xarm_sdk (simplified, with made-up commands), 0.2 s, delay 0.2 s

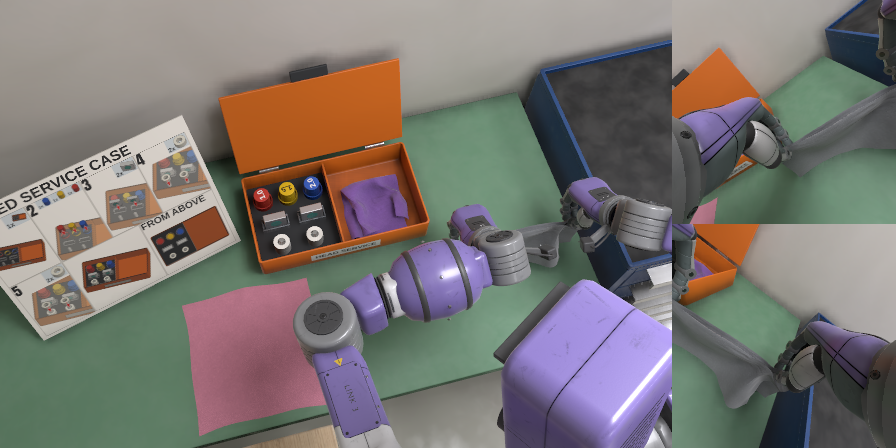R 418 -328 115, 2 -1 -100, 99 -13 2, 0, tips 16 41 122, 23 54 124, 6 52 123, -10 43 56. L 448 -136 115, 2 0 -100, -99 14 -2, 0, tips 15 -41 123, 21 -55 125, 4 -56 125, -13 -51 122. Base. Camera 69 255 1300, 39 -13 -91, -38 -93 -3
right.set_servo_cartesian([418.5, -328.0, 114.9, 179.1, 0.3, 82.7])
right.set_gripper_position(0)
right.move_thumb(16.2, 41.3, 122.3)
right.move_index(23.3, 53.6, 124.3)
right.move_middle(6.2, 52.3, 123.5)
right.move_ring(-9.9, 42.8, 56.0)
left.set_servo_cartesian([448.3, -135.5, 115.5, -179.0, -0.1, -97.9])
left.set_gripper_position(0)
left.move_thumb(15.2, -40.9, 122.5)
left.move_index(21.3, -55.2, 124.8)
left.move_middle(4.3, -56.4, 125.1)
left.move_ring(-12.9, -51.4, 121.8)
base.move(0.0, 0.0, 0.0)

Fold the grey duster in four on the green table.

right.set_servo_cartesian([455.9, -330.0, 133.2, 178.6, 0.0, 82.2])
right.set_gripper_position(3)
right.move_thumb(16.3, 51.9, 118.3)
right.move_index(21.9, 47.1, 121.7)
right.move_middle(5.8, 48.5, 121.4)
right.move_ring(-9.9, 42.8, 55.9)
left.set_servo_cartesian([483.2, -137.5, 133.2, -178.3, -0.1, -97.9])
left.move_thumb(16.3, -52.8, 118.6)
left.move_index(20.7, -46.2, 121.7)
left.move_middle(4.3, -51.4, 123.1)
left.move_ring(-12.8, -50.9, 121.8)
base.move(0.1, -0.2, 0.0)
